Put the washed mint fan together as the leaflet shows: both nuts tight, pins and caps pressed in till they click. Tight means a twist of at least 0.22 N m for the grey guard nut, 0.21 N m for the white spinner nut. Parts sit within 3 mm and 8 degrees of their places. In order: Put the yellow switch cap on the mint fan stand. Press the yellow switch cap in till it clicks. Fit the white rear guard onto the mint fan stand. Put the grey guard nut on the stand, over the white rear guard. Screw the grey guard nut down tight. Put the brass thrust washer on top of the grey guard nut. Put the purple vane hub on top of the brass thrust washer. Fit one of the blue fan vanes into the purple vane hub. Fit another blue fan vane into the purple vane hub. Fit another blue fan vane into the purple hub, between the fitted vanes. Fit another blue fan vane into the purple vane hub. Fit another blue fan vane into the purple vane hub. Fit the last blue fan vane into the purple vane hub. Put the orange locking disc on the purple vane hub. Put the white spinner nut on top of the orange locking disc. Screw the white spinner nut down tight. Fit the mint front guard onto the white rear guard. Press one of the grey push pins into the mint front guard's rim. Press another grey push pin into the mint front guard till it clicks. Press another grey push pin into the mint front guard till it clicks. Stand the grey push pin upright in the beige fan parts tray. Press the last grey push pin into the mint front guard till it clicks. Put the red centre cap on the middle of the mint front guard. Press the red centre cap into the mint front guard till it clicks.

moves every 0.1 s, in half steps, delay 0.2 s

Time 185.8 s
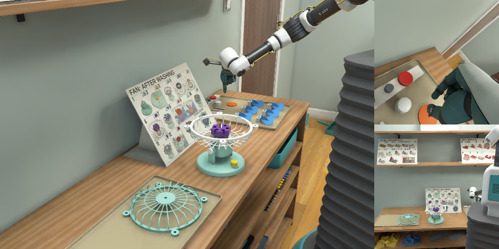C524 R549634652501600508515492598002t514535624i516559625m506543575r490540566l478539559e620557621

B553540462
B555542461
B557543459
B557543459
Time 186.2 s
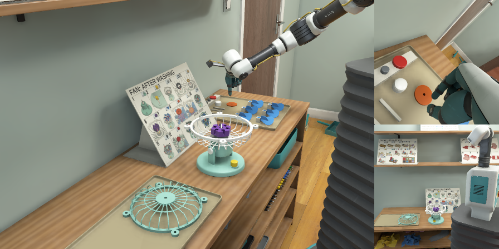C524 R554634640502600508526492596002t514535624i516559625m506543575r490540566l478539559e621557601

B557543459
B555542460
B554541460
B551538463
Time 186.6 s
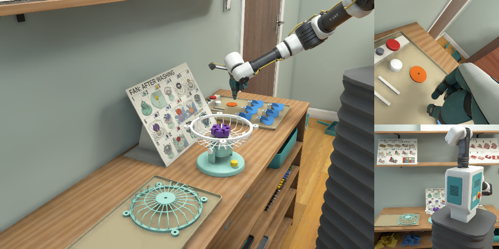C524 R557634628503600508537492593002t514535624i516559625m506543575r490540566l478539559e620557579

B548536466
B543533469
B538530472
B533526476
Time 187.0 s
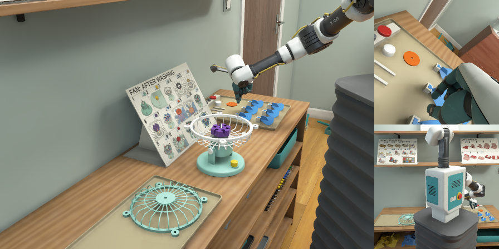C524 R559634615504600507547491588002t514535624i516559625m506543575r490540566l478539559e616557561

B527521480
B521516485
B515511489
B508506494
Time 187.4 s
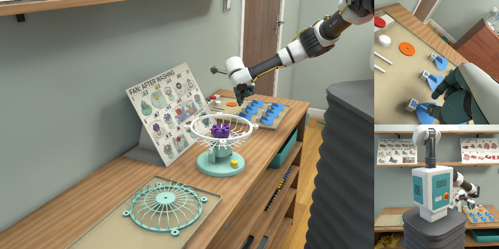C524 R559634609505600507551491586002t514535624i516559625m506543575r490540566l478539559e614557550

hold
hold
hold
hold
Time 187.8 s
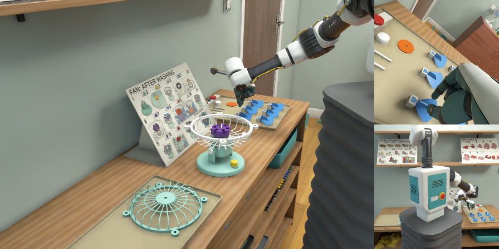C524 R560634608504600507552492585002t514535624i516559625m506543575r490540566l478539559e613557549

hold
hold
hold
hold
